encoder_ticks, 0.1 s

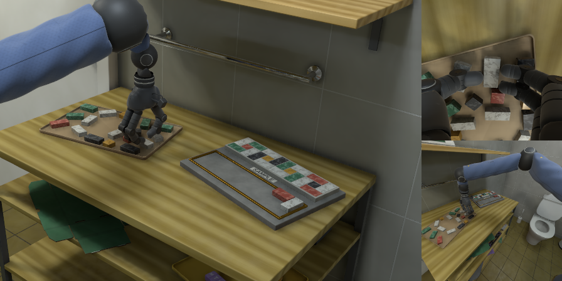R joints 111 22 -121 81 -70 23 -31, 902 -145 27, 0 0 -100, -100 3 0, 25, tips 0 -25 159, 15 23 160, -15 23 160. Torso joints 541. Base. Camera -149 -1284 793, 69 57 -44, 66 -75 5
3311,2297,670,2967,1250,2305,1696,25,0,-25,159,15,23,160,-15,23,160,541,0,0,2048

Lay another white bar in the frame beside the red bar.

3306,2297,670,2967,1253,2300,1697,26,0,-25,159,15,23,160,-15,23,160,541,0,0,2048
